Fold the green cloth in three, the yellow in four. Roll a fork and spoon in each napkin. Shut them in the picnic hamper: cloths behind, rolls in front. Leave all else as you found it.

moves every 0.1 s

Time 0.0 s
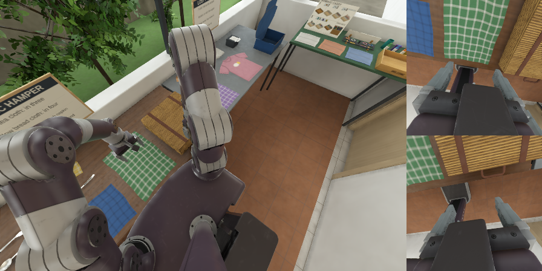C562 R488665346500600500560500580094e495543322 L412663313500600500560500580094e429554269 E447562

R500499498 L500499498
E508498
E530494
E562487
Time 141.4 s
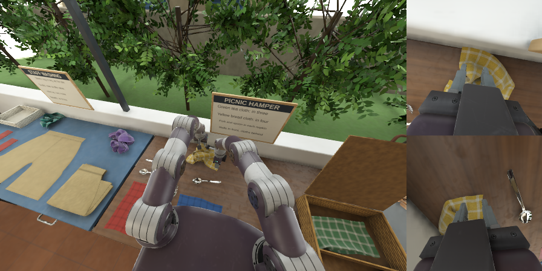C548 R526709370500600500462500408036e537604321 L497702411507596528597500475036e482596347 E515548

hold
hold
hold
R501501499 L499504504502500499500
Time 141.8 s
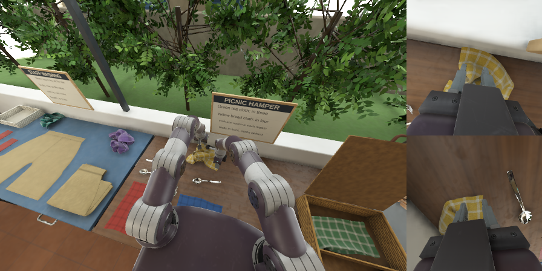C548 R527709369500600500462500408036e537604321 L498702411507596528597500475036e482596347 E515548

R502504499500501500500 L498510510503500499500
R502508500 L497517516504500499500
R502511501500501500500 L497520518505500499500
R502512500 L498520515505500499500
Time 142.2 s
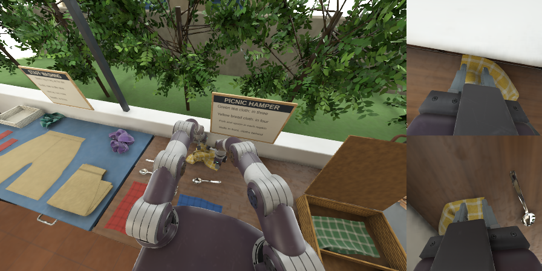C548 R527713370500600499461500408036e537607321 L497709417509594533597500475036e481606349 E515548

R502511500 L499519511504500499500
R501510499 L501517506
R500509499 L501515503
R500509499 L501512501
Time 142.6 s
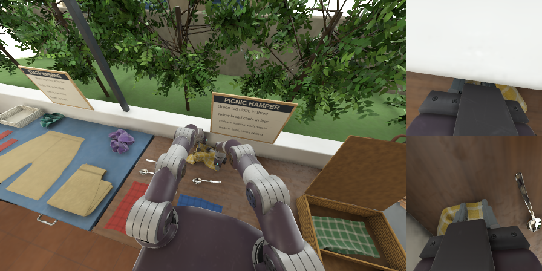C548 R528718370500600499460500408036e537612322 L497717421509593536597500474036e480616349 E515548

R501507499 L500510500
R501505499 L500506499
R501504498 L501502499
R501504498
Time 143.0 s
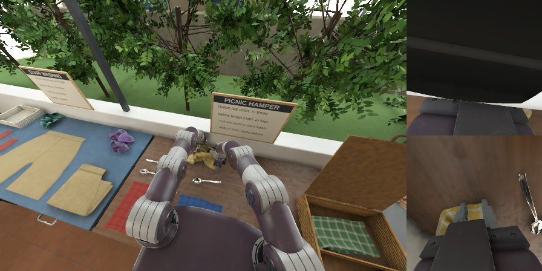C548 R528719371500600500460500408036e538614322 L497720422509593536597500475036e480620349 E515548

hold
hold
L500502499
L500503499
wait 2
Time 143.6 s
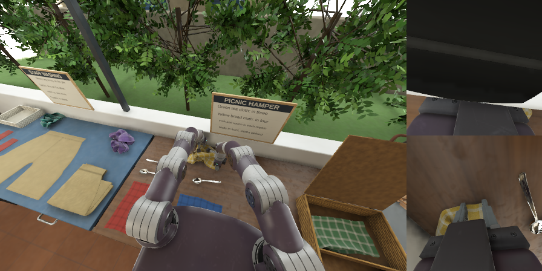C548 R528719371500600500460500408036e538614323 L497720422509593536597500475036e480620350 E515548

R501504498500501500495 L500504499500500500494
hold
R501504498499500500495
hold
